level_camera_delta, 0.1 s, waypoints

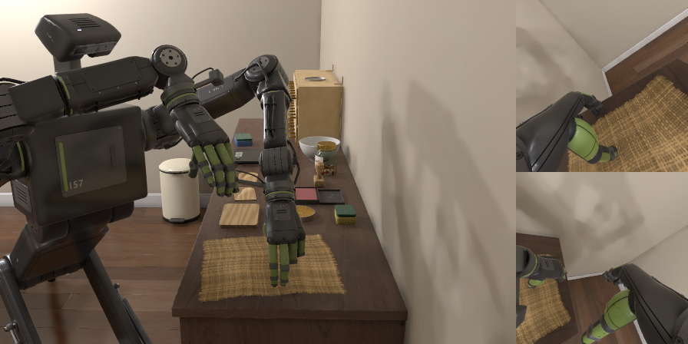R -88 311 910, 0 100 0, 68 0 -74, 96, tips 15 -12 123, 21 106 124, 4 106 125, -13 107 122, -28 104 102. L 32 522 954, 0 100 -1, -9 1 100, 65, tips 15 -7 124, 24 -87 125, 6 -87 125, -10 -40 66, -21 -39 59. Camera 1358, 0 31 95, 100 1 0

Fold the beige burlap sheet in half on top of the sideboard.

R500500500500500500500 L499508500500499500499t500501500i500500500m500500500r500500500l500500500
